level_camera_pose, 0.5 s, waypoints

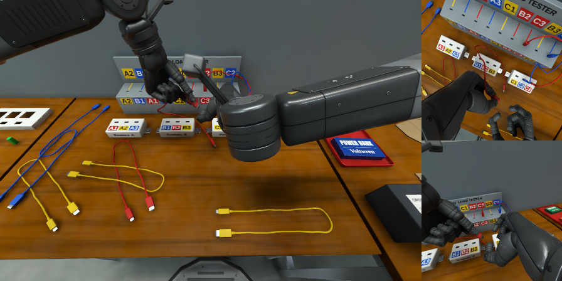R -12 256 324, -54 72 44, 50 -15 85, 15, tips 17 26 106, 17 68 107, 6 43 74, -10 40 66, -21 39 60. L -55 239 343, 71 66 -24, 55 -74 -40, 0, tips 14 -38 124, 17 -57 126, 7 -45 62, -10 -43 56, -22 -42 51. Base. Head 0 36. Camera 423, 0 76 64, 100 0 0
R497564331446572544550485585015t500500500i500500500m500500500r500500500l500500500 L486560336571566476555426460000t500500500i500500500m500500500r500500500l500500500 B500500500 E500500

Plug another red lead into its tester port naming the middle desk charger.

R511561332437572528532491594015 L484557359537591482549464421000t502487496i502515495r500501500l501501500 E499500
